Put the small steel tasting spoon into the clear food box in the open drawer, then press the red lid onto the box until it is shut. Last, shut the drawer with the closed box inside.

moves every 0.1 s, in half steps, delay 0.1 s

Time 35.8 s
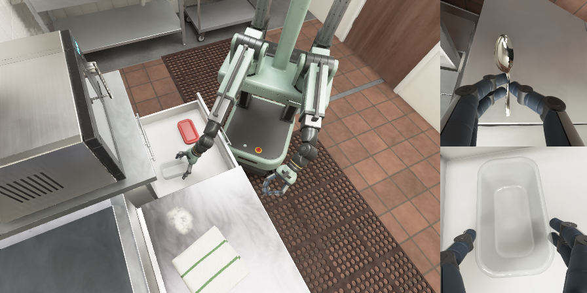C559 R457801395445582483471500596114t500432645i512563647m488563647e500741425 L561754342442563448569503427001t500501642i512485648m488482647e602711397

hold
hold
hold
R500498500
R511482503t500501500
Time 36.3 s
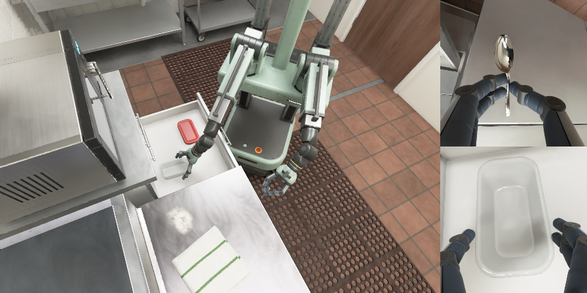C559 R457801395445582483471500596114t500433645i512565646m488565646e500741425 L561754342442563448569503427001t500501642i512485648m488482647e602711397

R523458505
R533430509
R538408512
R538400512
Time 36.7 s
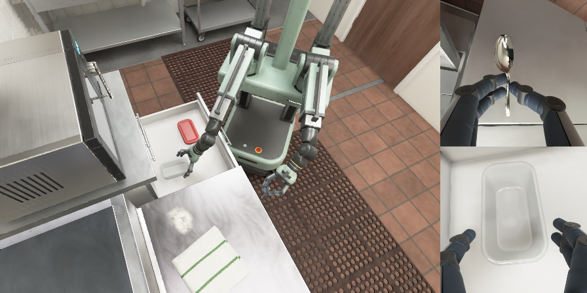C559 R459796395445582483471500596113t500434645i512565646m488565646e502736426 L561754342442563448569503427001t500501642i512485648m488482647e602711397

R535398509
R528408508
R523422505
R513448504
